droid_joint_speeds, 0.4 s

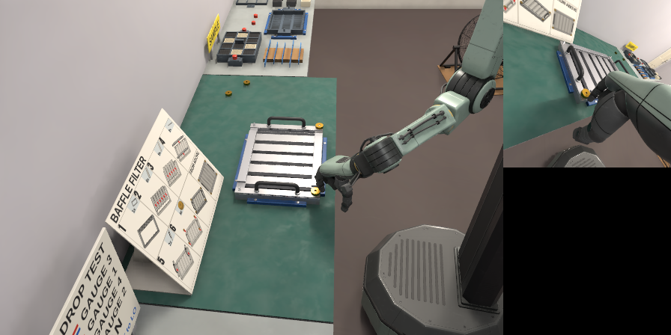R joints -53 4 89 -37 -94 90, 431 263 52, 0 0 -100, 78 -63 0, 48, tips 19 10 149, 18 102 149, 8 52 89, -13 48 80. Torso joints 811. Base. Camera 375 1149 976, 23 -70 -67, -96 -26 -6

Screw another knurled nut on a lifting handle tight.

[-0.05, 0.10, -0.12, 0.00, -0.01, 0.05, 0.61, 0.000, 0.000, 0.000, 0.001, 0.002, 0.000, 0.000, 0.000, 0.000, 0.000, 0.000, 0.000, 0.000, 0.000, 0.000, 0.000]
